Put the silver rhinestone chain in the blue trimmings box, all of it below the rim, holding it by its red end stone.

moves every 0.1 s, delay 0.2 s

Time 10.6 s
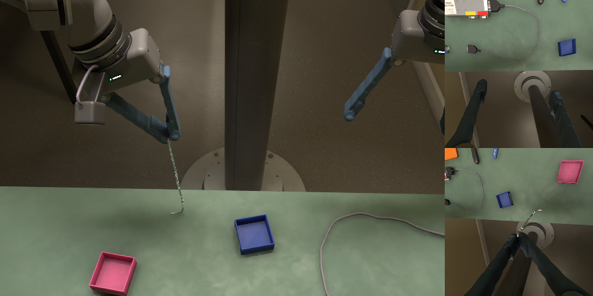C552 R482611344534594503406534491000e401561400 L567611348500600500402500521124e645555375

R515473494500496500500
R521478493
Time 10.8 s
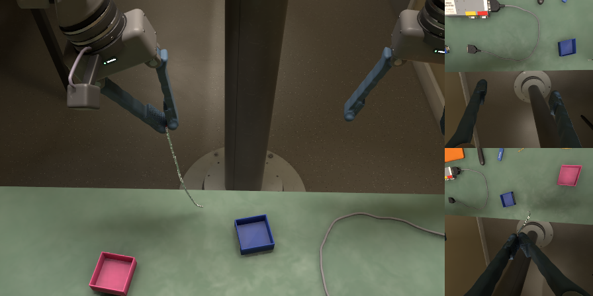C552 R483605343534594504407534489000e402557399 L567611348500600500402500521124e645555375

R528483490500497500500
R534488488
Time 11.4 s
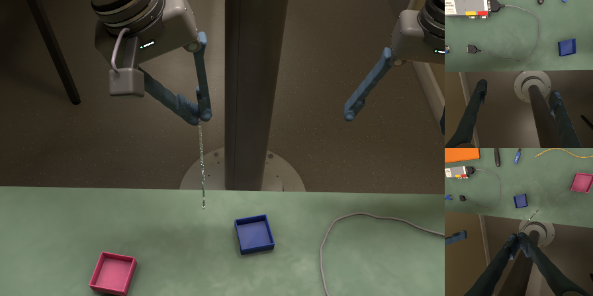C552 R498598338533594506407534484000e416552390 L567611348500600500402500521124e645555375

R537500487
R531500489
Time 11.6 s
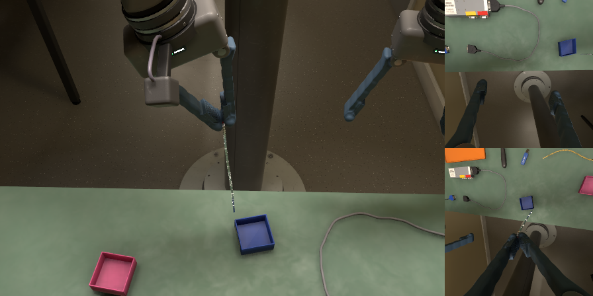C552 R506598336533594507407534484000e423551386 L567611348500600500402500521124e645555375

R524500492
R518500494500499499500
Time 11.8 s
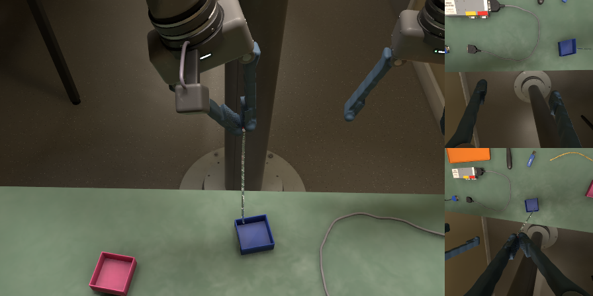C552 R511598334533594507407534483000e428551384 L567611348500600500402500521124e645555375

R511500496
hold
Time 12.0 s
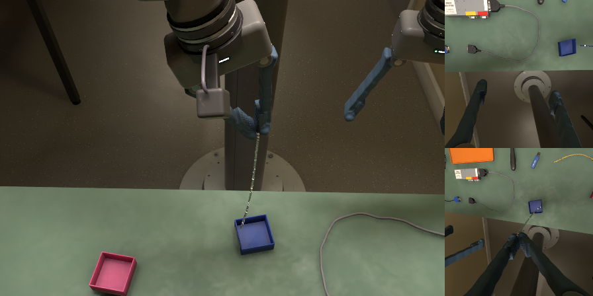C552 R514598333533594507408534482000e431550383 L567611348500600500402500521124e645555375

hold
hold
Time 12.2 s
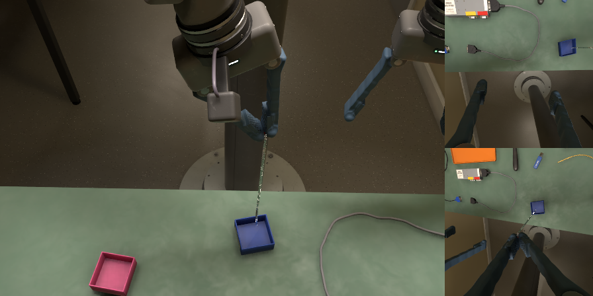C552 R516598332533594507408534482000e433550383 L567611348500600500402500521124e645555375

hold
hold
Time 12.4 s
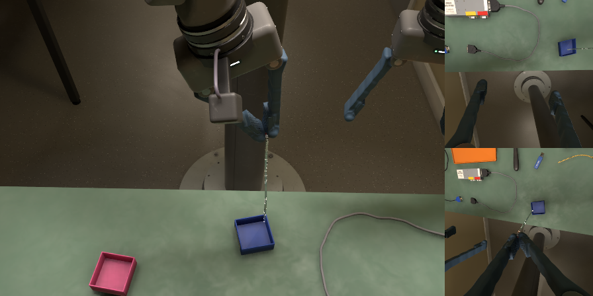C552 R516598332534594507408534482000e433551383 L567611348500600500402500521124e645555375

hold
hold
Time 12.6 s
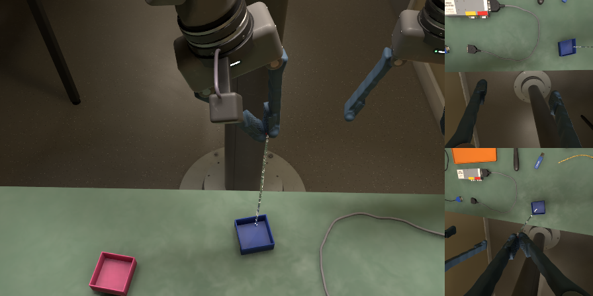C552 R516598332534594507408534482000e433551383 L567611348500600500402500521124e645555375

hold
hold
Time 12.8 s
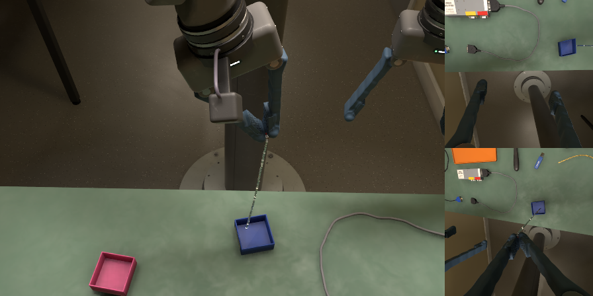C552 R516598332534594507408534482000e433551383 L567611348500600500402500521124e645555375

hold
hold
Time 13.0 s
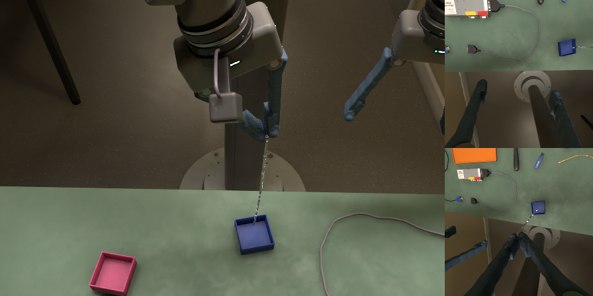C552 R516598332534594507408534482000e433551383 L567611348500600500402500521124e645555375

hold
hold
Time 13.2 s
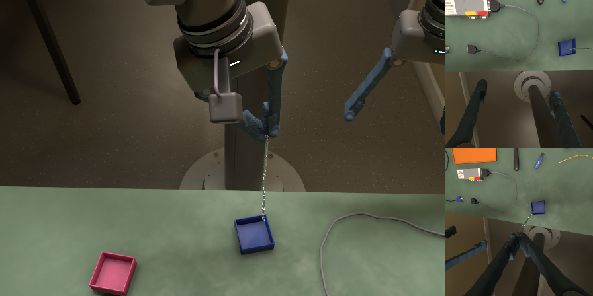C552 R516598332534594507408534482000e433551383 L567611348500600500402500521124e645555375

hold
hold
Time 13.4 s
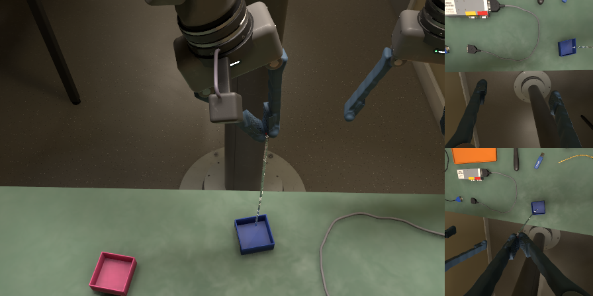C552 R516598332534594507408534482000e433551383 L567611348500600500402500521124e645555375

hold
hold
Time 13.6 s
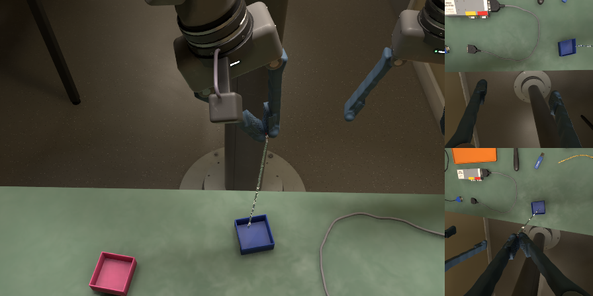C552 R516598332534594507408534482000e433551383 L567611348500600500402500521124e645555375

hold
hold
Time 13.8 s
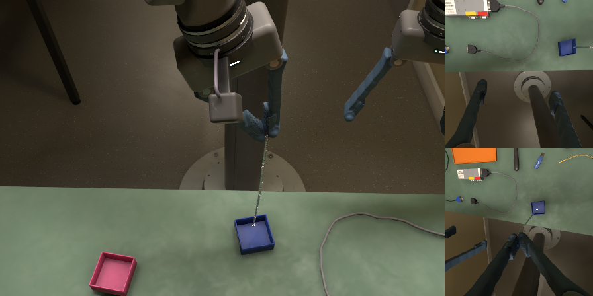C552 R516598332534594507408534482000e433551383 L567611348500600500402500521124e645555375

hold
R500508500e499509499
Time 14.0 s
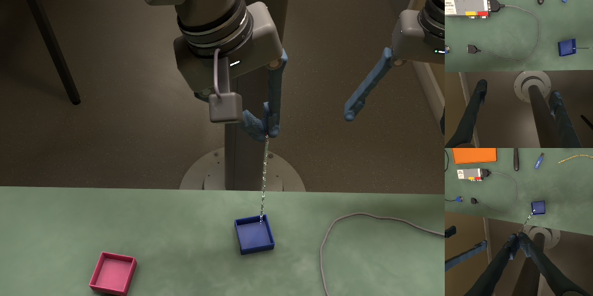C552 R516598332534594507408534482000e433551383 L567611348500600500402500521124e645555375

R500518500
R500533500
